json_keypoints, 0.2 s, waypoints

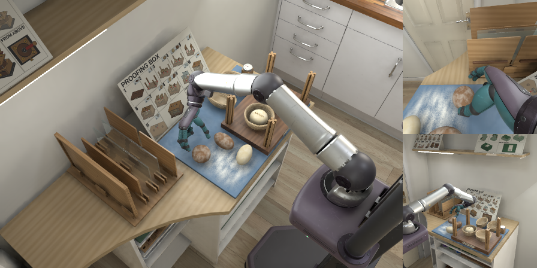R 584 104 93, -63 13 -76, 20 98 0, 82, tips 15 -1 124, 23 95 125, 6 95 125, -10 41 66, -21 40 59. Base. Camera 37 675 1283, 39 -42 -82, -74 -67 -1
{"arm": {"points": [660.3, 88.2, 184.7, 574.3, 54.1, 92.9, 594.6, 153.6, 93.1], "thumb": [14.9, -1.4, 124.4], "index": [23.2, 95.1, 125.2], "middle": [6.0, 95.2, 124.9], "ring": [-9.8, 40.5, 65.8], "little": [-21.2, 39.6, 59.0]}, "base": [0.0, 0.0, 0.000]}

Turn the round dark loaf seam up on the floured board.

{"arm": {"points": [660.8, 89.2, 181.8, 574.6, 55.3, 90.1, 595.2, 154.9, 90.4], "thumb": [14.9, -1.6, 124.4], "middle": [6.1, 95.3, 124.9], "ring": [-9.8, 40.4, 65.2], "little": [-21.8, 39.7, 59.0]}, "base": [-0.1, -0.1, 0.000]}
